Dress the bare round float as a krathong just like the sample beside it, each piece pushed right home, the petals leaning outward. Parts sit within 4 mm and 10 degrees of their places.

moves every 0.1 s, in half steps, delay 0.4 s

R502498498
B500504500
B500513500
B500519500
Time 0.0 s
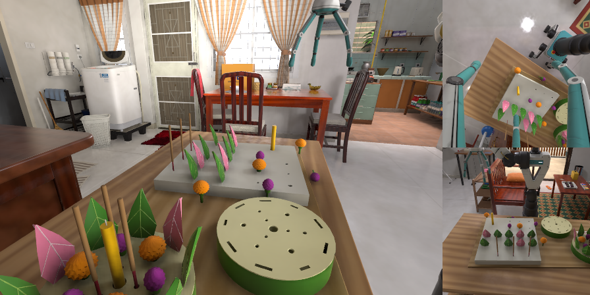C520 R579500446500600500477500403175t500404700i583548700m417548700e668427454

B500516500
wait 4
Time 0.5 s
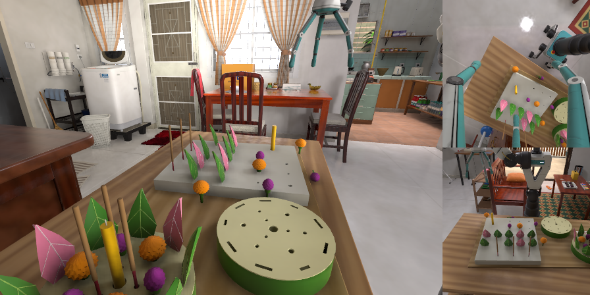C520 R578500441500600500477500403175t500404700i583548700m417548700e667427449

hold
hold
hold
R499502494 B500500500
R500518498e497514496
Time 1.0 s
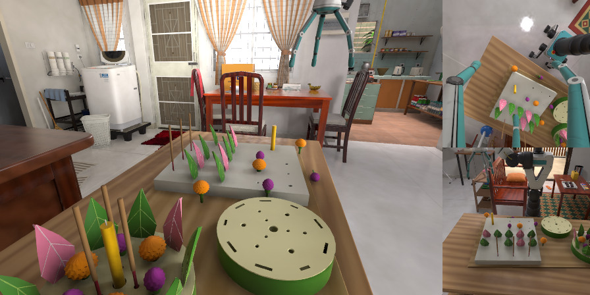C520 R578500441500600500477500403175t500404700i583548700m417548700e667428449

R498538500500500498500e496526491
R498556500e496540489
R498564498e496548491
R502562498e500552492
R504554497e504552491
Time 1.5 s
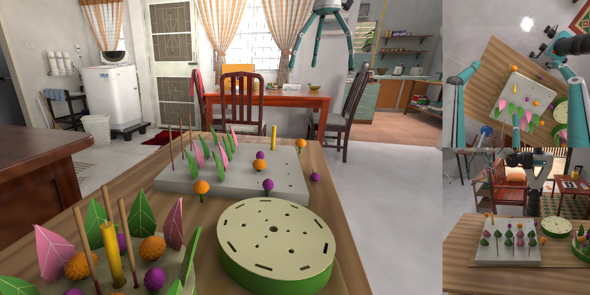C520 R577502440500600500477500403175t500404700i583548700m417548700e667428448

R505542497500500502500e507552486
R505524495e509540486
R505508495e508524488
hold
hold
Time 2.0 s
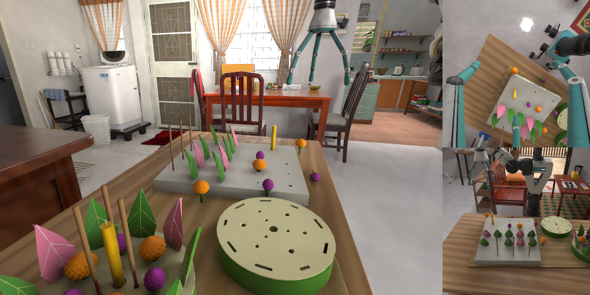C520 R577514440501600500477500403175t500404700i583548700m417548700e666436445

R502498498
hold
R502498498
hold
R502498498500500502500
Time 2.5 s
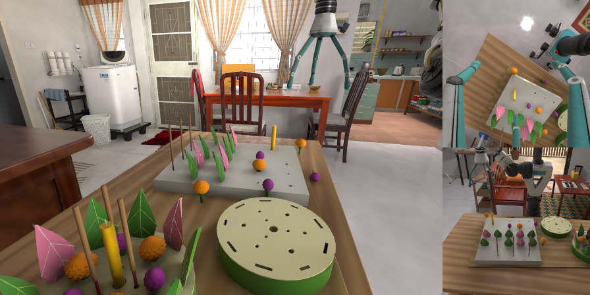C520 R578516440500600500477500403175t500404700i583548700m417548700e667440442

R502498500498500502500
R504498501497500505500
R507498503495500507500
R507498503494498509500
R507500503492498512500e527542529
R505502505490496512500
R505502505491494514500e531560539
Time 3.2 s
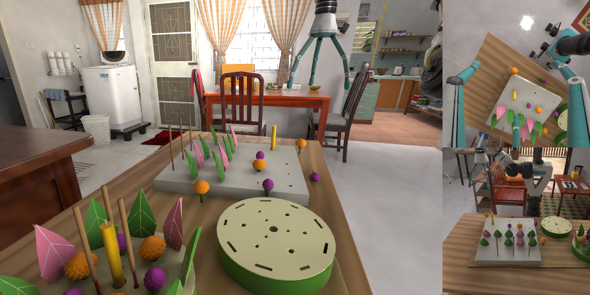C520 R578516440499600499477499403175t500404700i583548700m417548700e668441443

R505504503489494517500
R502504500488492519500e533578542
R497506496486490519500e530586545
R492506493486488521500e522594548
R488508490486484521500e517600550
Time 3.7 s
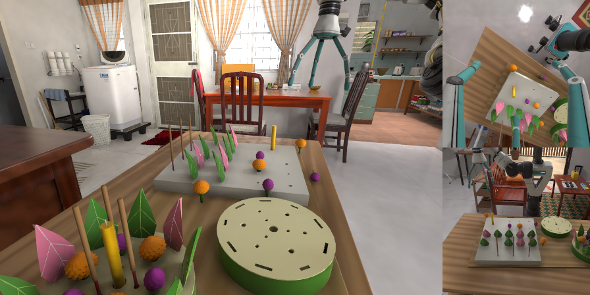C520 R578517441491599493479491403175t500404700i583548700m417548700e674449447

R482506483486482523500e508602549
R477504478487478525500e497606552
R470502472487476525500e486608552
R464500465487474527500e472608551
R458496456489470527500e459604549
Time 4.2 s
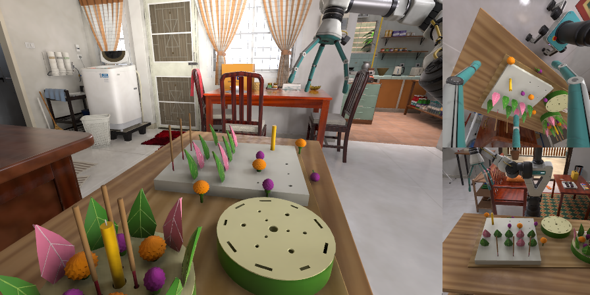C520 R576518440478596482488480403175t500404700i583548700m417548700e680465456

R452490449491468526500e444594546
R449484441496464527500e431584543
R445478434499462527500e421574541
R446472426501460526500e410560537
R448466419505460525500e405544532
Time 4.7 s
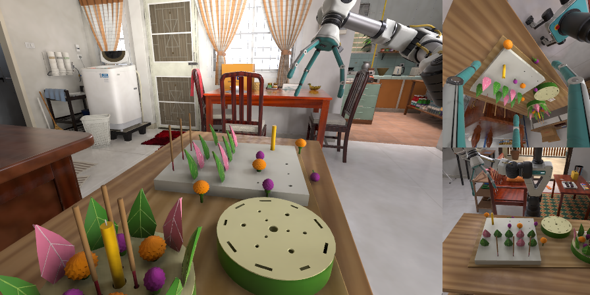C520 R569519434466588469509470405175t500404700i583548700m417548700e677487466

R449462415508458527500e401528525
R454458409512458526500e400514519
R458456405513460524500
R460464398513466516500e379490509
R461482390510476500500e380464501
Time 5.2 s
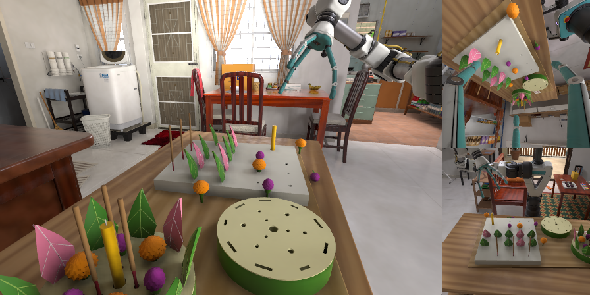C520 R558514421460581458539473412175t500404700i583548700m417548700e659502475

R464504387508490480500e376446491
R471522383507504466500e374434482
R479538392509516457500e378434472
R486548405513522456500e389436466
R493550416518526457500e400436462
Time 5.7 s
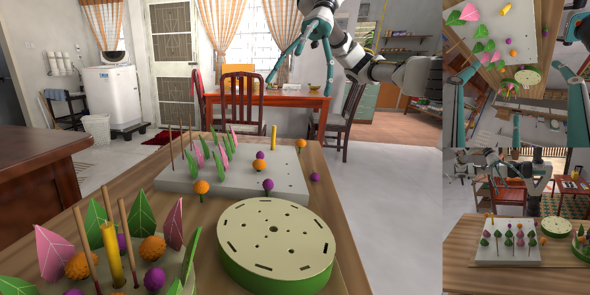C520 R549508402461579453563486424175t500404700i583548700m417548700e634503478

R497548427520528461500e409436458
R499546439524530466500e421436453
R502542451527530472500e431438453
R504538460528528478500e440438449
R506536468529526482500e449444453
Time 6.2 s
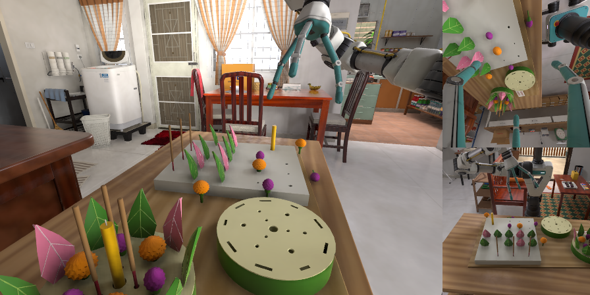C520 R546516382481591462551476417175t500404700i583548700m417548700e608489472

R503532477525526484500e458452456
R505526483524524489500e465458460
R506520489521520492500e475466468
R505518493519518494500e480470472
R503512495516514497500e485478479
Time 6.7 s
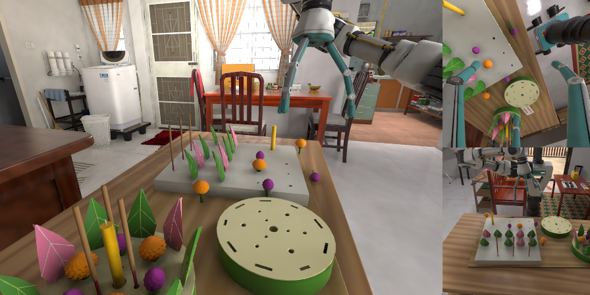C520 R547526373495598482529484406175t500404700i583548700m417548700e593475461

R501508496512510498500e491484486
R501504496
hold
hold
hold
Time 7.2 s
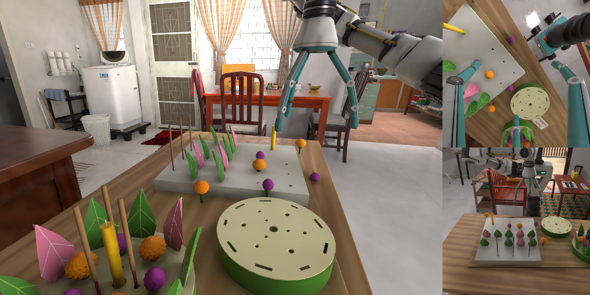C520 R548530372499600497514497401175t500404700i583548700m417548700e587467453

hold
hold
R503496495
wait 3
Rt500501500i499499500m501499500
Rt500507500i494497500m506497500
Rt500512500i490494500m510494500
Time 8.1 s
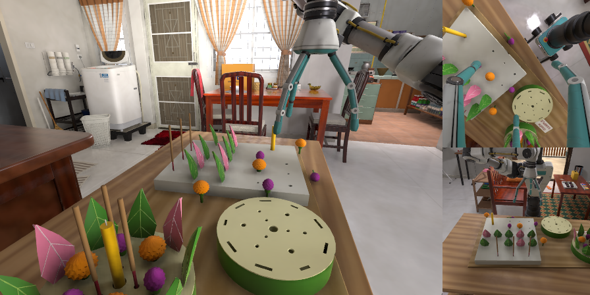C520 R548531372500600500512500401175t500404700i583548700m417548700e586465452

Rt500511500i490495500m510494500
Rt500511500i491495500m509495500
Rt500511500i490495500m510495500
Rt500511500i491494500m509495500
Rt500511500i491494500m509494500
Rt500511500i491494500m509494500
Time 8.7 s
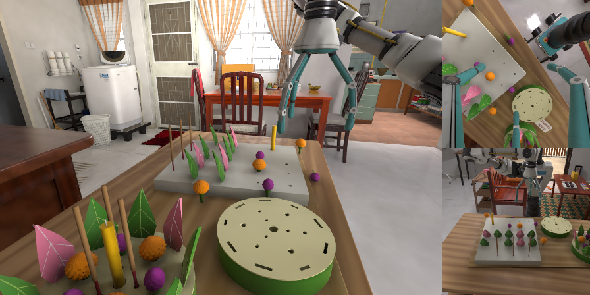C520 R548531372500600500512500401154t500416700i572542700m428541700e586465451

Rt500511500i490495500m510494500
Rt500511500i490495500m510495500
Rt500511500i490495500m510495500
Rt500511500i490494500m510494500
Rt500511500i490494500m510494500
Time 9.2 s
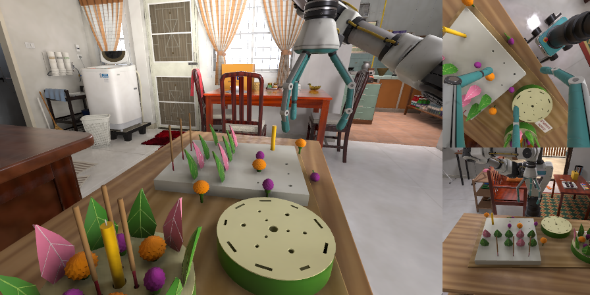C520 R548531372500600500512500401119t500435700i558533700m442533700e586465451

Rt500512500i490494500m510494500
Rt500512500i490494500m510494500
Rt500512500i490494500m510494500
Rt500512500i489494500m511494500
Rt500513500i489494500m511494500
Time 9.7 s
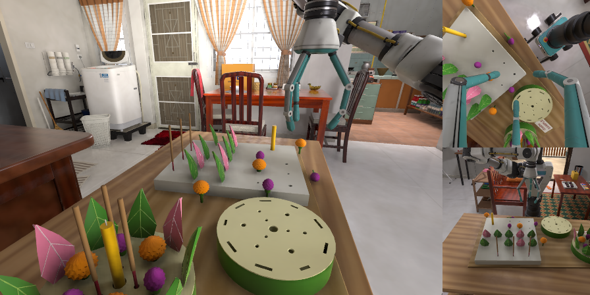C520 R548531372500600500512500401084t500452700i542524700m458524700e586465451

Rt500506500i489494500m511494500
Rt500506500i495497500m505497500
Rt500503499i498498499m502499499
Rt500510498i491495497m509495497
Rt500501500i499499500m501499500
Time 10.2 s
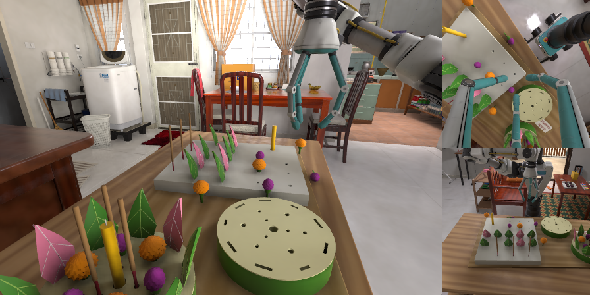C520 R548531372500600500512500401045t500473700i526515700m474515700e586465451

Ri500500501m500500501
hold
hold
hold
hold
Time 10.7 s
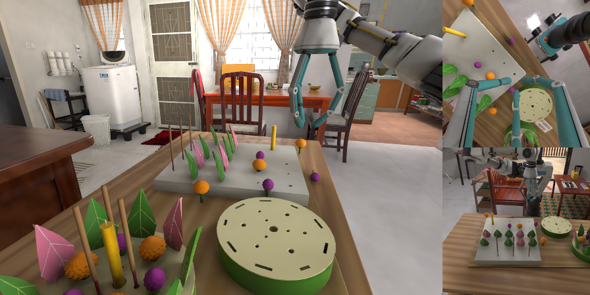C520 R548531372500600500512500401029t500479699i518510699m482510699e586465451

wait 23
R504498497
R511512506502496500500
R524528515502488502500
R544558534507470505500
R563584548513448505500
R578604561520430506500
R585616566524420505500e546556552
R581612563523422503500
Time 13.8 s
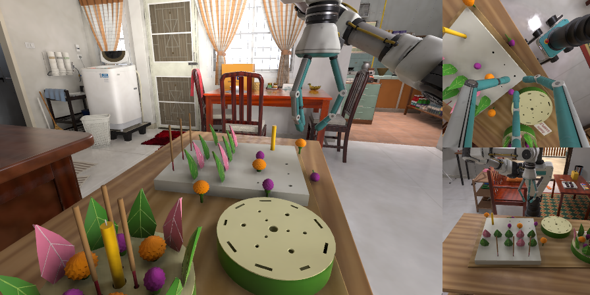C520 R550534373500600501516501401034t500477700i520512700m480512700e587466453

R571602555521432502500
R551580540516452501500
R532560526510470500500
R517538515
R508524507
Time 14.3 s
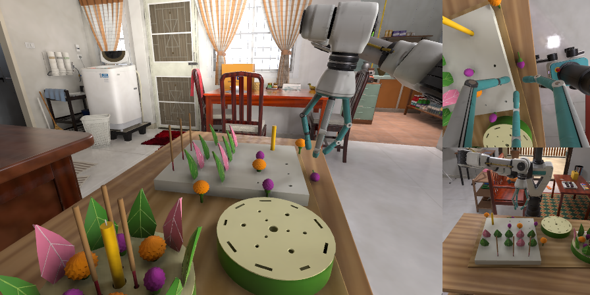C520 R564555387492599512559514421034t500477700i520512700m480512700e594476462

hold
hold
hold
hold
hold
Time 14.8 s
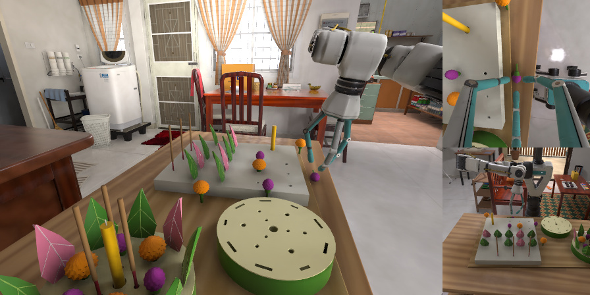C520 R569566392490598516572518434034t500477700i520512700m480512700e597483466

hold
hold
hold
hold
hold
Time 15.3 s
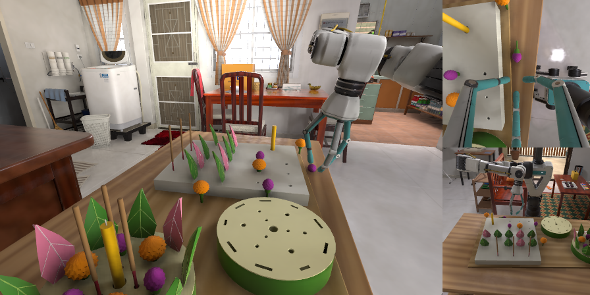C520 R569566393490598516572518433034t500477700i520512700m480512700e597483466

hold
R504486507500506498500
R506478521501512496500
R508476549500524492500
R509486574501532487500e582528538
R511498580503534487500e583530536
R509508572504530489500
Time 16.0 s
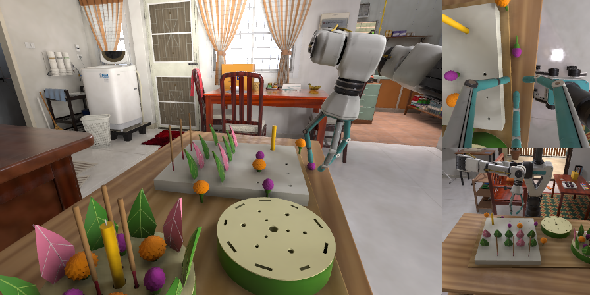C520 R570566393491598516571518432034t500477700i520512700m480512700e597483466

R506512550504522491500
R505514532
R503512516502506498500
R502510508
hold
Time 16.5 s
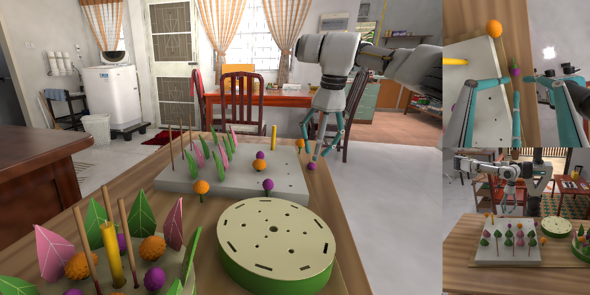C520 R572564407501598518558514419034t500477700i520512700m480512700e610487472

hold
hold
hold
R504510499501496506500
R509522502504492509500
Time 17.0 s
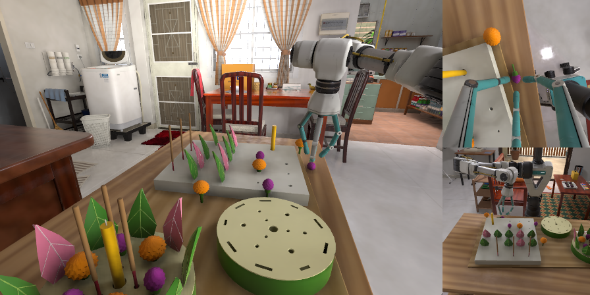C520 R572567411504598518555513417034t500477700i520512700m480512700e614490473

R509532504504490511500
R509536504502492510500
R505536505502494508500
R503534505
R500524502
hold
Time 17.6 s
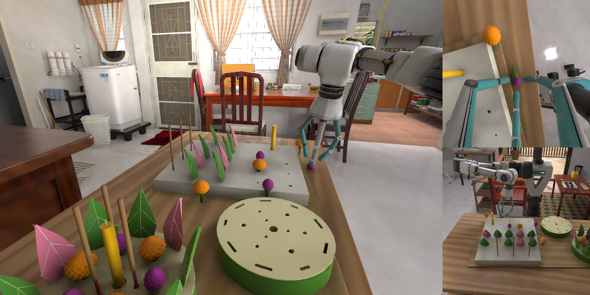C520 R573571412499598520557517420034t500477700i520512700m480512700e615491474

hold
R502498498
hold
hold
R502498498t500505500i495497500m505497500
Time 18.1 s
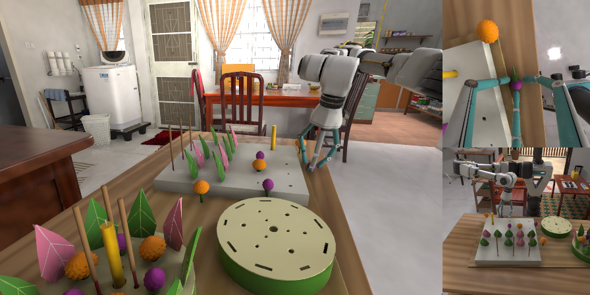C520 R573576413496598520558519421034t500477700i520512700m480512700e617495475

R502500498
Rt500505500i495497500m505497500
Rt500505500i495497500m505497500
Rt500504498i495497498m505497498
R502496498t500511496i486492494m514492494
R502482498t500518493i478487490m522487490
R502460498500498498500t500520493i476486489m524486489
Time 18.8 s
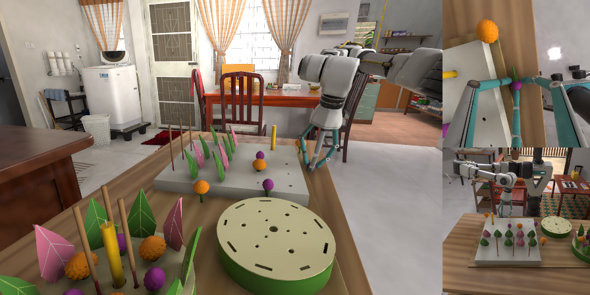C520 R573577413496598520558519421025t500481700i516509700m484509700e617495475

R500424498499486496500m523486490
R496392499496472493500t500515495i481487492m519488492
R479366506495450487500t500512496i485488494m516490494e529464500
R456356515492430483500t500513496i484488493m517490493e518462496
R422368529490414482500t500516495i481486492m519488492e498466492
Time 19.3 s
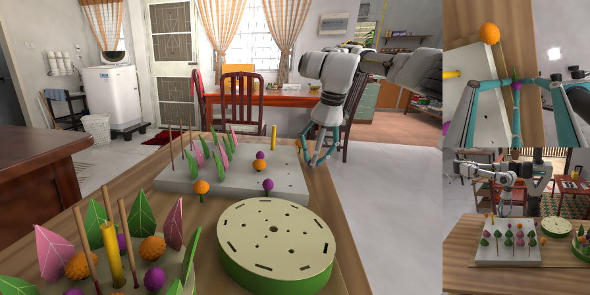C520 R573573413496598520559519421020t500483698i514509699m486509699e618494475

R392390539488408482500t500518494i478485490m522487491e475474489
R367418548487406484500t500519494i477484490e454482485
R352442554487404486500e437488483
R344470557487404488500e426492479
R344498557488404490500e422498480
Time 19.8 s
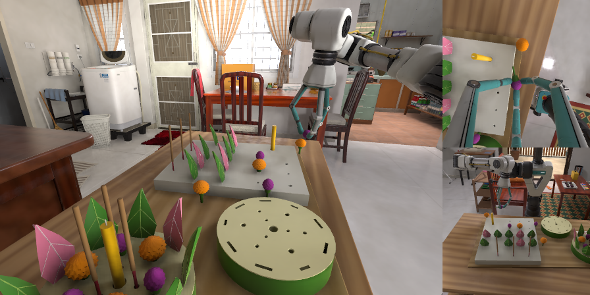C520 R565548416498599514587508451021t500483699i514509699m486508699e620487474

R362544551486404493500
R388586542485408495500
R428614527487422499500
R464618516492442500500
R489596504494464501500
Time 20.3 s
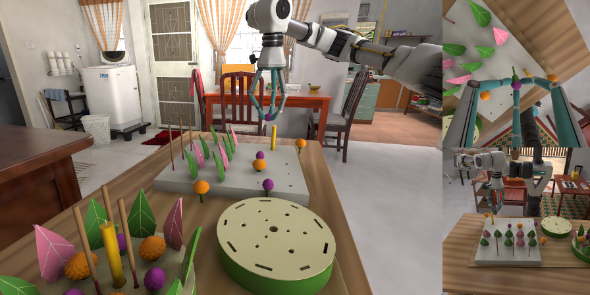C520 R535540426503600504599496515020t500483699i514509699m486508699e608484470

R498568500498480502500t500515495i482485491m519488492
R502542498t500512496i485487493m515490494
R501526496
Rt500513496
R502504498
